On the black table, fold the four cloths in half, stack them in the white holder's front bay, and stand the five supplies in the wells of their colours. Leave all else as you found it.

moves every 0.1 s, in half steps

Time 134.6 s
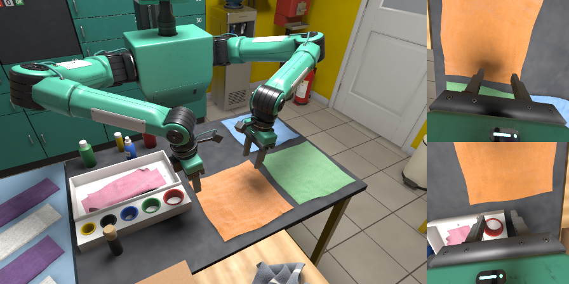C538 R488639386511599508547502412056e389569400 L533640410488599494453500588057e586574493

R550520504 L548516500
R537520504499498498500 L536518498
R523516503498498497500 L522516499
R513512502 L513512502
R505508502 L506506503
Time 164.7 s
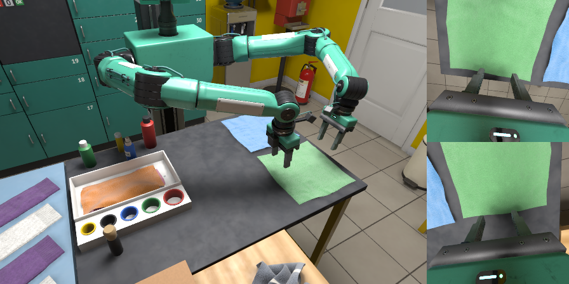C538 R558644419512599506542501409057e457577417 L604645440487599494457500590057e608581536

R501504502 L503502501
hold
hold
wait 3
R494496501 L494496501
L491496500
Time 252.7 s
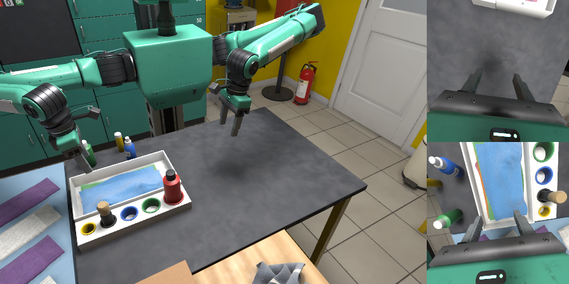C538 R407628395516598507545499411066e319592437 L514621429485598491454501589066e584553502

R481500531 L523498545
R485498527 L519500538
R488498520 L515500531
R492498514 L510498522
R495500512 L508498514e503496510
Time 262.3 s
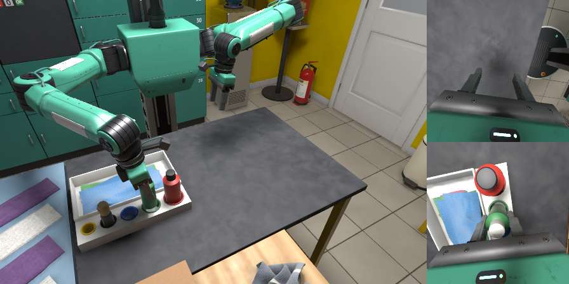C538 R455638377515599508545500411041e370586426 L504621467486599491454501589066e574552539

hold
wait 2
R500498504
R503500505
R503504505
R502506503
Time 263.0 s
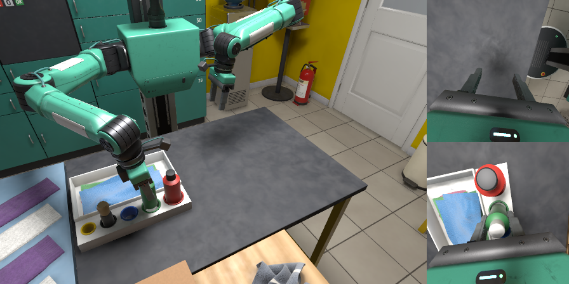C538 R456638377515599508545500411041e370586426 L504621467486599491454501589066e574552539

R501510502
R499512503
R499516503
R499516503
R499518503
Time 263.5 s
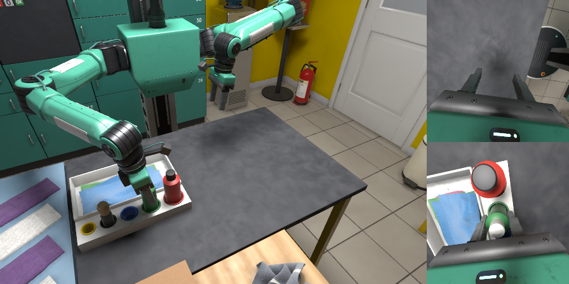C538 R456643377515599508545500411041e370588426 L504621467486599491454501589066e574552539

R499516503
R499514503
R499512503
R499508503
R501504502
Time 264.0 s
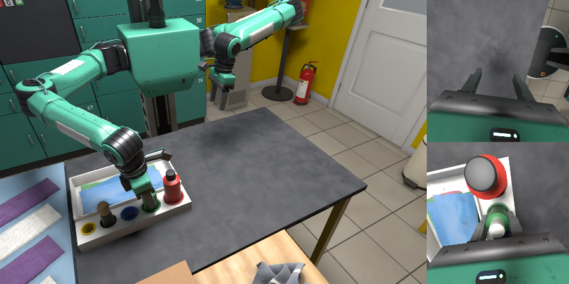C538 R456647377515599508545500411041e369590426 L504621467486599491454501589066e574552539

R501502502
hold
hold
R499502503500500500514
hold
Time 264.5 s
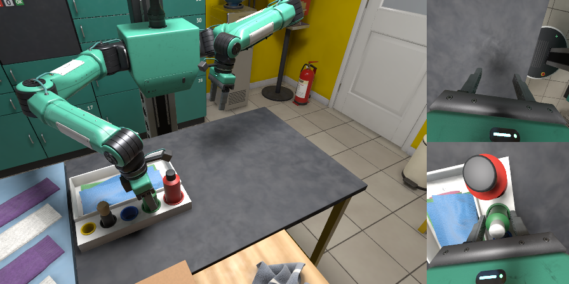C538 R456648377516598508545500411055e370590426 L504621467486599491454501589066e574552539

hold
hold
R499494503
R499490503
R499484503
R501476502
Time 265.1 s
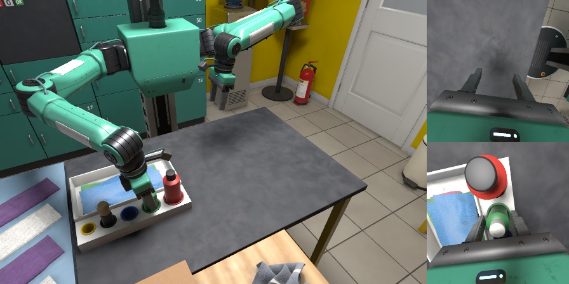C538 R456646377515599508545500411055e369590426 L504621467486599491454501589066e574552539

R501468502
R501458502
R499448503
R500438504
R493438516e496470505
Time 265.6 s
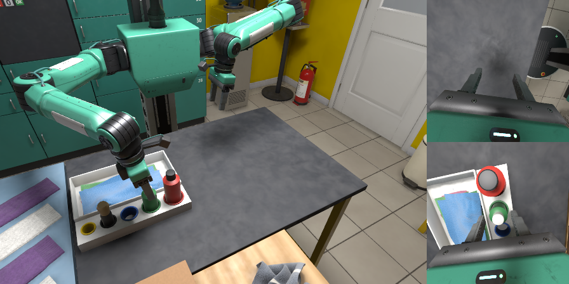C538 R456635378515599508545500411055e370585426 L504621467486599491454501589066e574552539

R483446535
R473466554
R467482564
R465492568
R464496571
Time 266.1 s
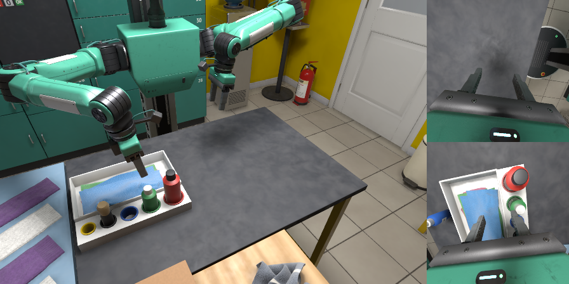C538 R448627391515599507545499411055e356581430 L504621467486599491454501589066e574552539

R467496571
R467496571e449496520
R465498572
R464498571
R464500571
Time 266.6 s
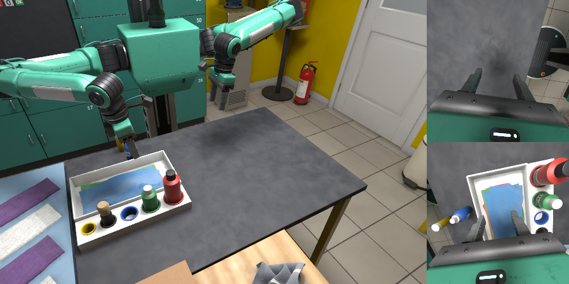C538 R438626410515599507545499411055e341581436 L504621467486599491454501589066e574552539

R466500570
R467500567
R469500563
R474502556
R476502548e475500516
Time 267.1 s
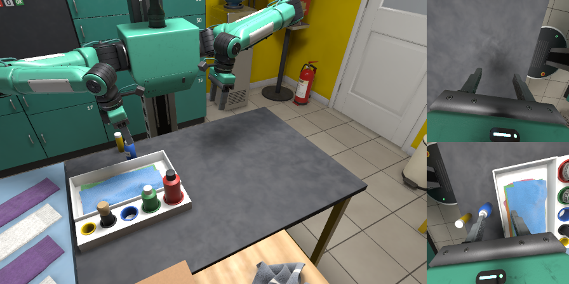C538 R429627427515599507545499411055e330583442 L504621467486599491454501589066e574552539

R480500539
R485500531
R489500525
R493498516
R498498508
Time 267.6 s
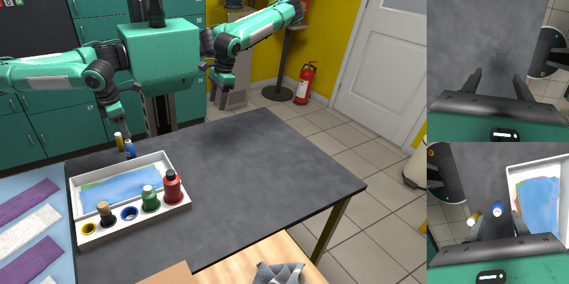C538 R425628435515599507545500411055e325584445 L504621467486599491454501589066e574552539

R500498504
hold
hold
R499504503
R500510504
R500520504
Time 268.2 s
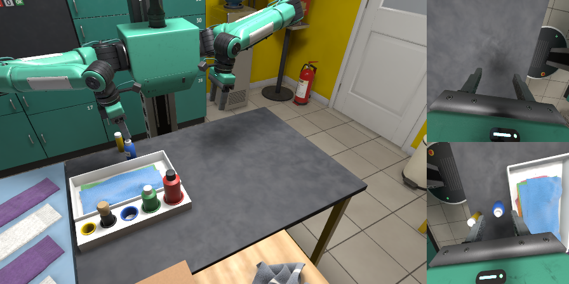C538 R425629435515599507545500411055e325584445 L504621467486599491454501589066e574552539

R500530504
R500540504
R501546502
R501548502
R499546503e497510499
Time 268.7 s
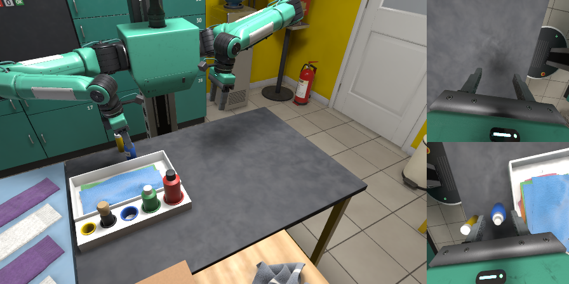C538 R425641435515599508545500411055e325588445 L504621467486599491454501589066e574552539

R499542503
R499534503
R501524502
R502512503
R501504502
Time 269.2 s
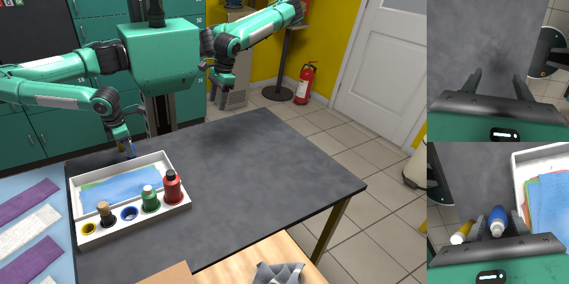C538 R425649435515599508545500411055e325590445 L504621467486599491454501589066e574552539

hold
R499498503
R499498503500500500496
hold
hold
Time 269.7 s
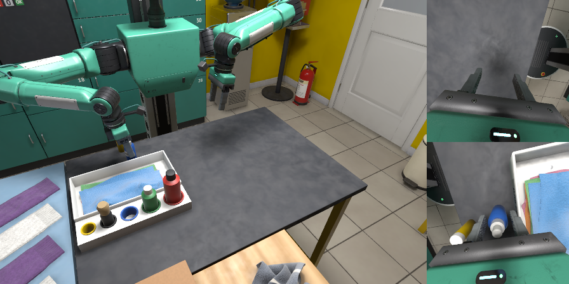C538 R425650435515599508545500411051e324591445 L504621467486599491454501589066e574552539

R502498503500500500496
hold
R501498502500500500496
hold
R499498503500500500496
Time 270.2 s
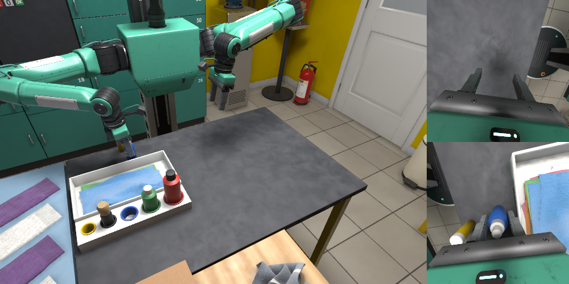C538 R425650435515598508545500411039e325591445 L504621467486599491454501589066e574552539

hold
R501498502497500499496
hold
R499498503500500500496
hold
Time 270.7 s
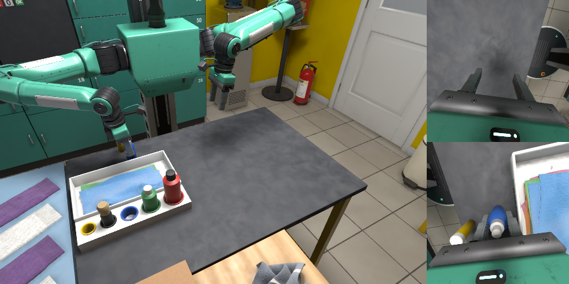C538 R425650435516598507545499411035e324591445 L504621467486599491454501589066e574552539

hold
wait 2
R501492502
R501486502
R501476502
R501468502
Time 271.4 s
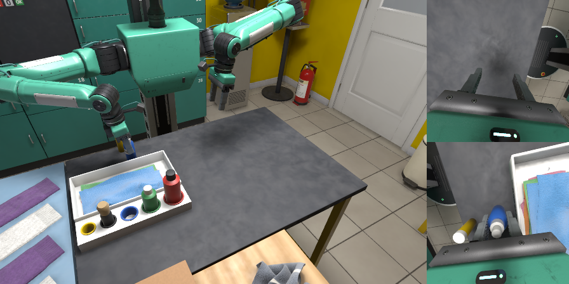C538 R425646435516599507545499411035e324590445 L504621467486599491454501589066e574552539

R501454502
R503446501
R504442491
R507448475e512478493
R511464446e523478487
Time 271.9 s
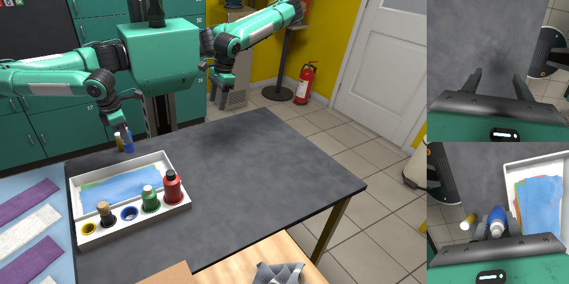C538 R426633431516599507546499411035e326586444 L504621467486599491454501589066e574552539

R513480421
R514492414
R513498417
R512498420
R512498420
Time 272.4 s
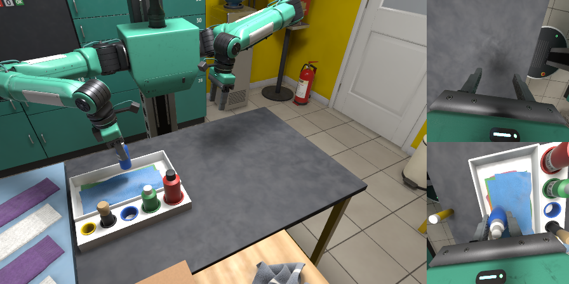C538 R430631408516598508546500411035e334584439 L504621467486599491454501589066e574552539

R514500419
R516500418e548498475
R519502420e553496475
R523502423e560494476
R526504424
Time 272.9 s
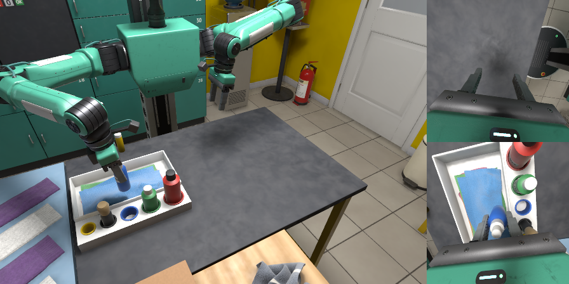C538 R435632385516598508546500411035e347584433 L504621467486599491454501589066e574552539

R527504425
R526508440
R520512454
R514514472
R509514483
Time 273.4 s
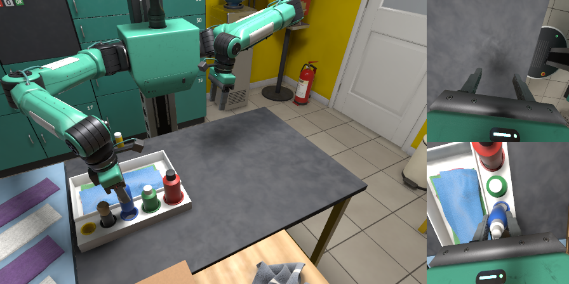C538 R441636371516598508545500411035e361585428 L504621467486599491454501589066e574552539

R505514493
R502512499
hold
hold
hold
R500498500
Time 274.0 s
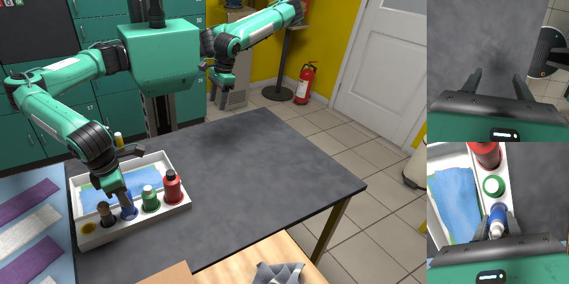C538 R441638370516598507545499411035e362587428 L504621467486599491454501589066e574552539

R500500500
R501504502
R501506502
R499510503
R499512503
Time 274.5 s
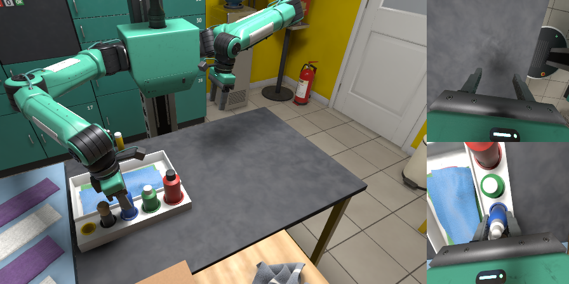C538 R441641370516598507545499411035e362588428 L504621467486599491454501589066e574552539

R499514503
R499516503
R499518503
R499516503
R502514503
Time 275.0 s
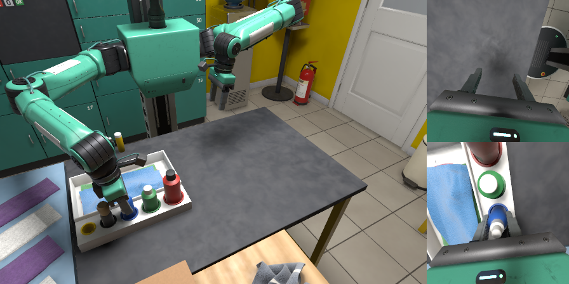C538 R441646370516598507545499411035e362590428 L504621467486599491454501589066e574552539

R502510503
R499508503
R499506503
hold
R501500502
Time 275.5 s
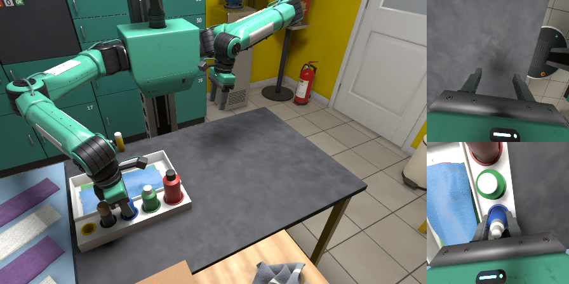C538 R441648370516598507545499411035e362591427 L504621467486599491454501589066e574552539

hold
hold
R499500503500500500515
hold
hold
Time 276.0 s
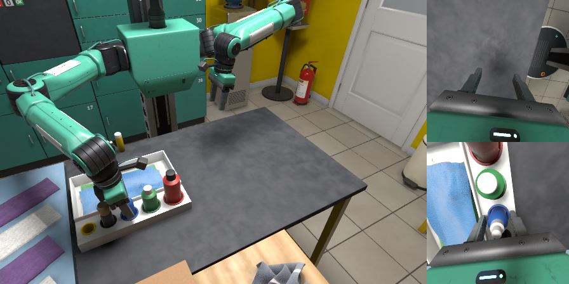C538 R441648370516598508546500411050e362591427 L504621467486599491454501589066e574552539

hold
R501494502
R501492502
R501484502
R499476503
R500466504
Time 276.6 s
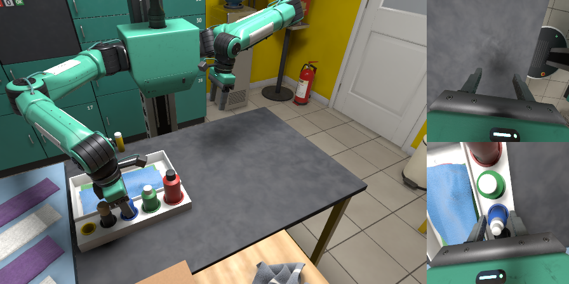C538 R441645370516598508545500411050e362590427 L504621467486599491454501589066e574552539

R502458503
R501448502
R499438503e508468502
R496434514e498466505
R488438532e482474508
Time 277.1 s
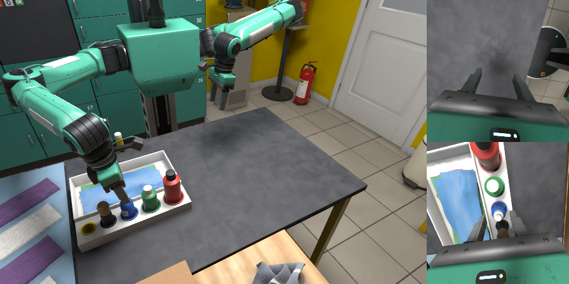C538 R441631371516598507546499411050e362583428 L504621467486599491454501589066e574552539

R480458550e461488513
R474478568
R469492579
R470496586
R473498586
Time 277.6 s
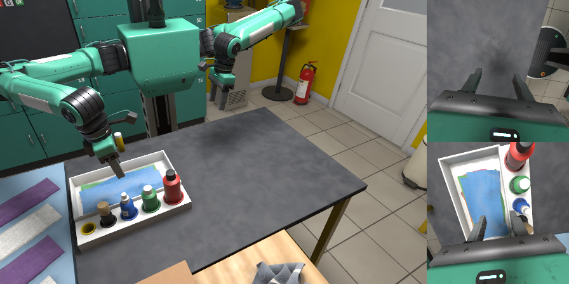C538 R434625389516599507545499411050e346582434 L504621467486599491454501589066e574552539

R471498587
R471498587e448500527
R471498587
R472498585
R470502586
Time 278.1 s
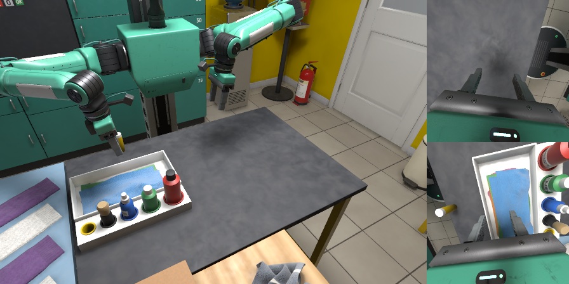C538 R426625412516599507545499411050e330583442 L504621467486599491454501589066e574552539

R471504587
R471506587
R472506585
R472508580e464506530
R475510574e467504528
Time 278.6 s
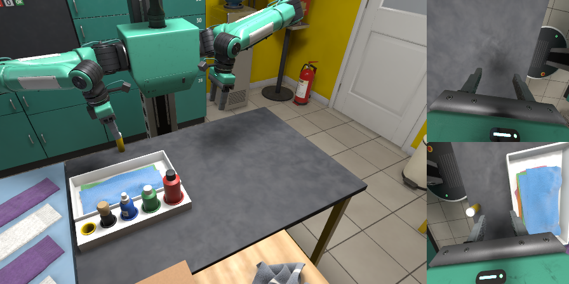C538 R418627432516599507545499411050e318586450 L504621467486599491454501589066e574552539

R477512566
R480514555
R484518546
R488518536
R491516528
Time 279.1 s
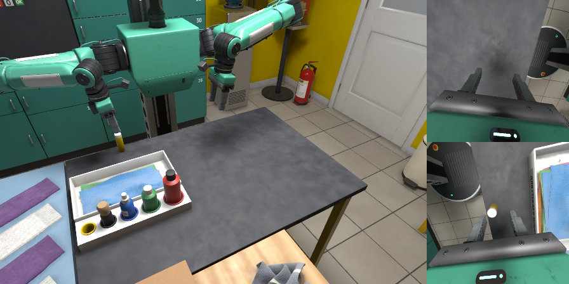C538 R412633448516599507545499411050e312589456 L504621467486599491454501589066e574552539

R494512522
R495508516
hold
hold
R501498502
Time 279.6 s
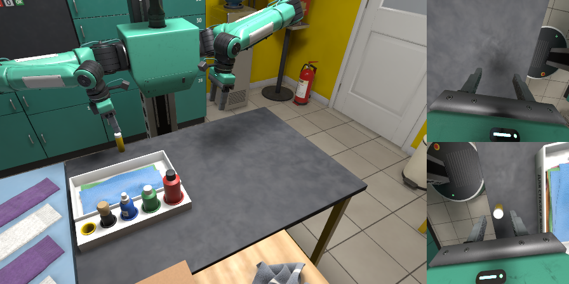C538 R411635451515599507545500411050e310590458 L504621467486599491454501589066e574552539

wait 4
R501500502
hold
hold
hold
R502502503
R502510503
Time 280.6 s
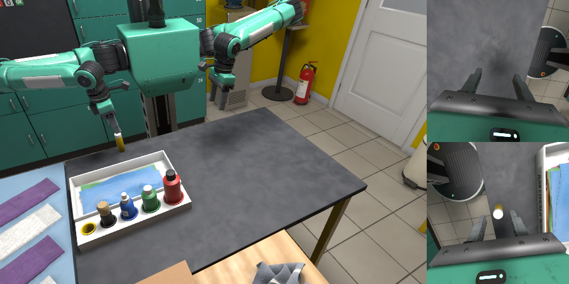C538 R411635451516599507545500411050e310590458 L504621467486599491454501589066e574552539

R499520503
R499530503
R500534504
R499536503
R501536502
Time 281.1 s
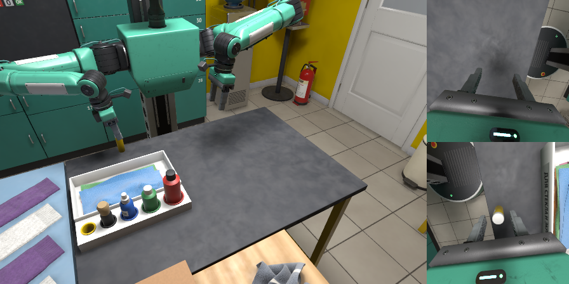C538 R411644451516599508546500411050e310592458 L504621467486599491454501589066e574552539

R502534503
R501524502
R499512503
R499504503
hold
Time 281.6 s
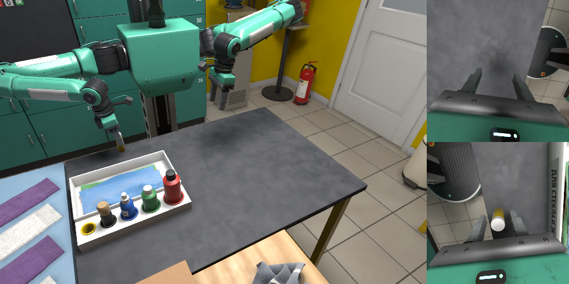C538 R411650451516598508546500411050e310594458 L504621467486599491454501589066e574552539

hold
R501498502500500500497
hold
R501498502500500500497
hold
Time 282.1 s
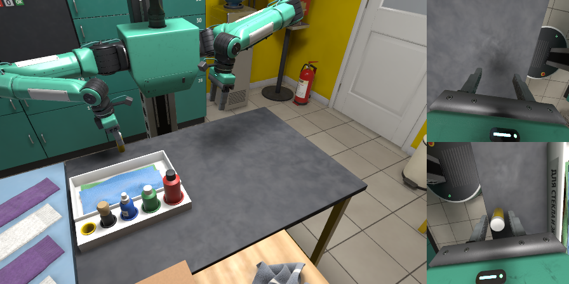C538 R411650451516598508545500411044e310594458 L504621467486599491454501589066e574552539

R499498503500500500497
hold
R502498503498500501497
hold
R501498502500500500497
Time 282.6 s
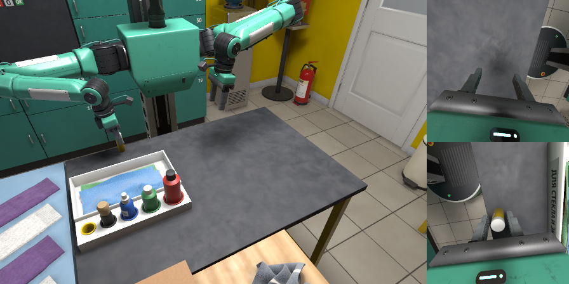C538 R411650451515599507545499411035e310594458 L504621467486599491454501589066e574552539

hold
R499498503500500500497
hold
R501498502500500500497
hold
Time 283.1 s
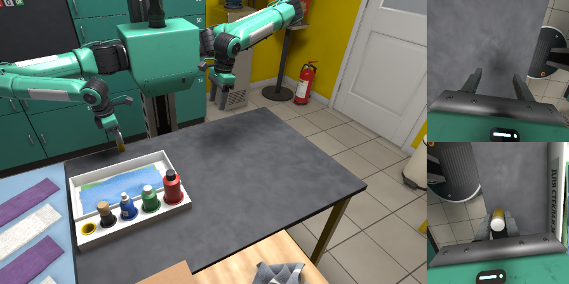C538 R411650451516598508545500411029e310594458 L504621467486599491454501589066e574552539

R501498502500500500497
hold
R499498503500500500497
hold
R501498502500500500497
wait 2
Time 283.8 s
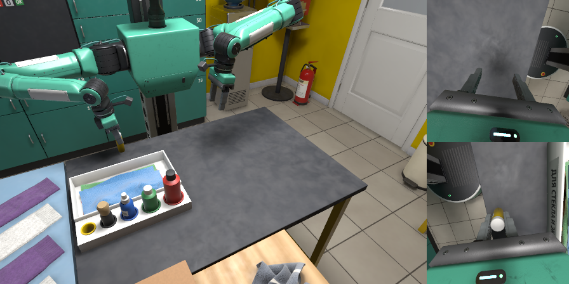C538 R411650451516598508546500411025e310594458 L504621467486599491454501589066e574552539

hold
R500492504
R500486504
R501478502
R502468499e505484497
R503460496
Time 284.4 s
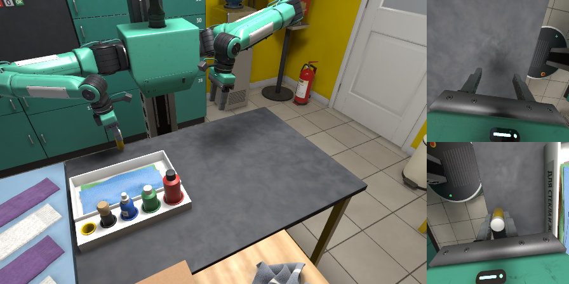C538 R411646451516598508545500411025e310592458 L504621467486599491454501589066e574552539

R504454491
R505450472
R508452449
R506466433
R501480424
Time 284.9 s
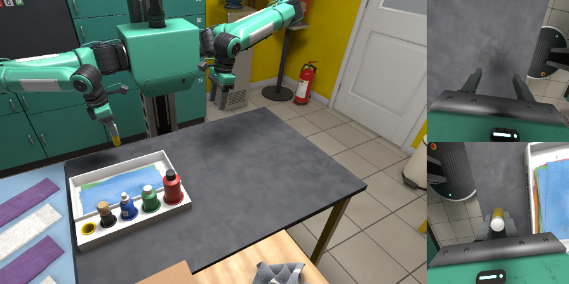C538 R412634440515598508546500411025e313589455 L504621467486599491454501589066e574552539

R496488415
R493490410
R494494407e520494479
R493496405e525488479
R494498407
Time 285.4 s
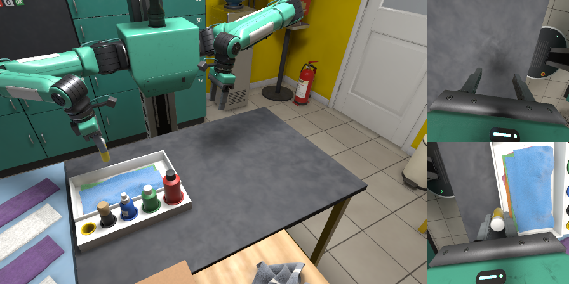C538 R411632415516598509546501411025e318587450 L503621467486599491454501589066e574552539

R494498407
R496498408
R496500408
R497500410
R500500410
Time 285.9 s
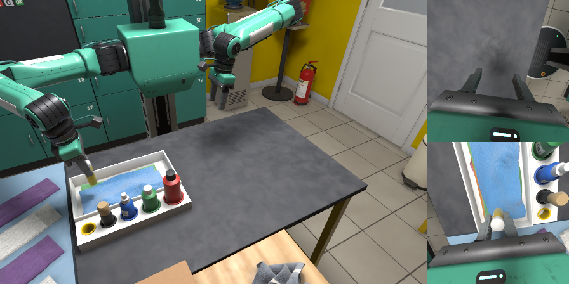C538 R410632391516598509546501411025e328587443 L504621467486599491454501589066e574553539

R508500413
R515500416e566492463
R519504420e570490465
R523508427
R521510440
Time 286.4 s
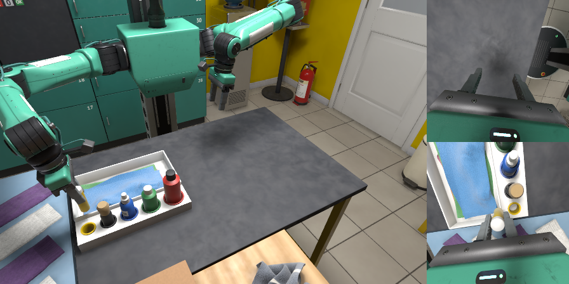C538 R413633366516598509546501411025e345585433 L504621467486599491454501589066e574552539

R518510455
R514514472
R511514482
R505512493
R503510496
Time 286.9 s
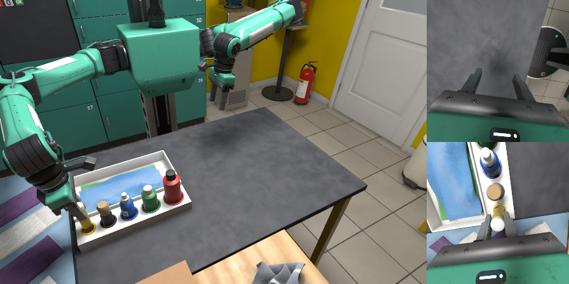C538 R417638357516598508546500411025e354587430 L504621467486599491454501589066e574552539

R502504499498500501500
hold
R500496504
hold
hold
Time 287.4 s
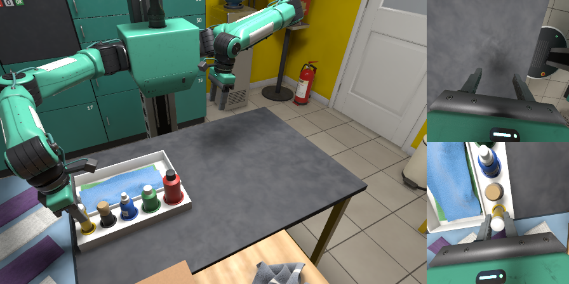C538 R417638357515599508546500411025e354587430 L504621467486599491454501589066e574552539

R501498502
R504500503
R502504503
R502506503
R499508503
R499512503
